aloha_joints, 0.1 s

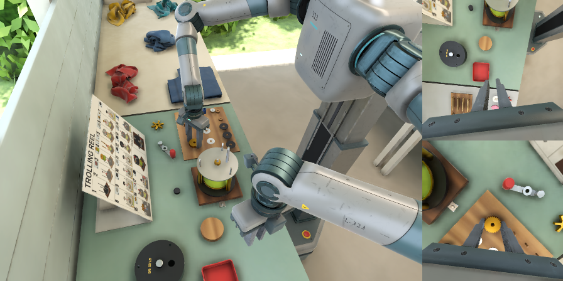R joints 74 27 -114 106 -115 66 51, 496 -111 18, 0 0 -100, 59 -81 0, 46. L joints 108 77 -116 124 88 -81 -29, 452 431 265, 0 0 -100, -97 -25 0, 19. Torso joints 865. Base. Camera 626 639 874, -18 -65 -74, -97 23 3
[1.886, 1.335, -2.022, 2.170, 1.545, -1.411, -0.499, 0.15, 1.285, 0.478, -1.981, 1.843, -2.002, 1.144, 0.884, 0.36, 0.865, 0.000, 0.000, 0.000]

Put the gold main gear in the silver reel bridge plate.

[1.885, 1.336, -2.023, 2.171, 1.543, -1.410, -0.499, 0.15, 1.338, 0.480, -1.961, 1.905, -1.961, 1.189, 0.914, 0.28, 0.865, 0.000, 0.000, 0.000]
